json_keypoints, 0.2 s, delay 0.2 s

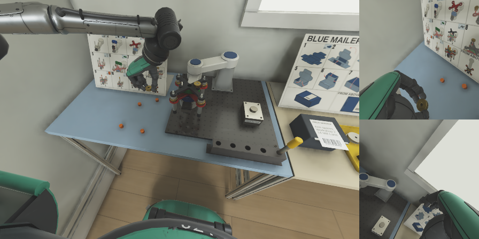R 478 -212 498, 0 -1 -100, 100 0 0, 96, tips 15 -12 123, 21 106 124, 4 106 125, -13 107 122, -28 104 102. L 491 208 172, 0 0 -100, -16 -99 0, 18, tips 15 -28 124, 24 -60 126, 6 -60 125, -10 -43 56, -22 -42 51. Base. Head 11 45. Camera 140 16 480, 59 14 -80, 19 -98 -3
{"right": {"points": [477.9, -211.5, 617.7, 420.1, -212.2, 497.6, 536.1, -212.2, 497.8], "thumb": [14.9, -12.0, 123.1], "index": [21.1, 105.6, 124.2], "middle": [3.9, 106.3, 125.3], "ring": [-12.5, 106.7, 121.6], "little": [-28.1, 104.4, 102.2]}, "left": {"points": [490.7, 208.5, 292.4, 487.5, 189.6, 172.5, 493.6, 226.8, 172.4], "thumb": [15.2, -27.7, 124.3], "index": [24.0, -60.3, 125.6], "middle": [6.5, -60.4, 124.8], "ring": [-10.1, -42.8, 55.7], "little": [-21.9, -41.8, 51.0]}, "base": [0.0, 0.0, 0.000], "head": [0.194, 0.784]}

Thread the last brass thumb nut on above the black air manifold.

{"right": {"points": [477.7, -212.3, 617.7, 419.9, -213.0, 497.6, 535.9, -212.9, 497.8]}, "left": {"points": [512.3, 125.6, 336.3, 514.5, 115.2, 216.2, 508.5, 137.0, 216.3], "thumb": [16.2, -40.5, 121.1], "index": [22.7, -53.6, 123.6], "middle": [6.1, -55.2, 122.8], "ring": [-10.2, -42.9, 55.5], "little": [-21.4, -41.3, 51.4]}}
